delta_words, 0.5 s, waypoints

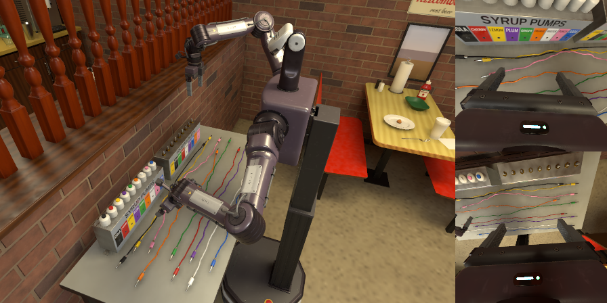R -132 588 1297, 0 100 0, 34 0 94, 110. L -218 919 844, -42 80 43, 50 -19 84, 110. Base. Camera 1878, 3 60 80, 100 -5 0

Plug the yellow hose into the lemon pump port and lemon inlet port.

R right 0 L left 14 down 35 away 15 tipnear 1 ccw 6 tipleft 11 B500500500
